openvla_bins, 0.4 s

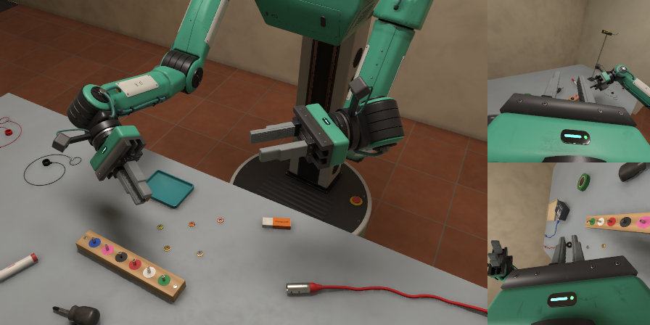R -188 59 797, 54 80 -26, -63 59 50, 13. L 29 -27 674, -95 18 -25, -31 -63 72, 36. Camera 735, 0 -74 -68

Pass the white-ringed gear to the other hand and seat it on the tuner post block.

96 123 106 133 179 97 1 78 146 126 137 132 156 82
